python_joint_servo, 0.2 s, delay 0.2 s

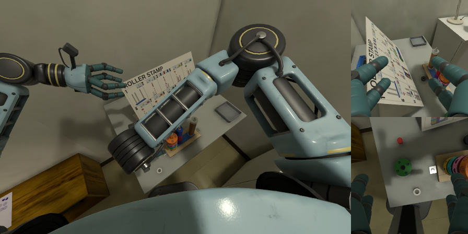R joints 105 -1 -102 122 -100 76 19, 273 80 146, 27 8 -96, 28 -96 0, 112, tips 19 -66 131, 19 67 131, -19 66 131, -19 -66 131. L joints 40 56 -23 112 115 -67 49, 471 127 326, 18 -90 -41, -98 -19 -1, 59, tips 19 38 131, 19 -38 131, -19 -37 131, -19 38 131. Torso joints 658. Base. Head -9 55. Camera 124 -9 587, 56 -9 -82, -16 -99 0
right.servo_j([1.841, -0.024, -1.789, 2.134, -1.738, 1.322, 0.339])
right.gripper.move(0.112)
right.move_thumb(0.019, -0.066, 0.131)
right.move_index(0.019, 0.067, 0.131)
right.move_middle(-0.019, 0.066, 0.131)
right.move_ring(-0.019, -0.066, 0.131)
left.servo_j([0.698, 0.982, -0.398, 1.954, 2.007, -1.174, 0.852])
left.gripper.move(0.059)
left.move_thumb(0.019, 0.038, 0.131)
left.move_index(0.019, -0.038, 0.131)
left.move_middle(-0.019, -0.037, 0.131)
left.move_ring(-0.019, 0.038, 0.131)
torso.move(0.658)
base.move(0.000, 0.000, 0.000)
head.move(-0.161, 0.966)

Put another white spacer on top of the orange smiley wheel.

right.servo_j([2.000, 0.186, -1.675, 2.170, -1.631, 1.433, 0.321])
left.servo_j([0.701, 0.980, -0.399, 1.951, 2.009, -1.176, 0.855])
left.gripper.move(0.060)
head.move(-0.160, 0.966)
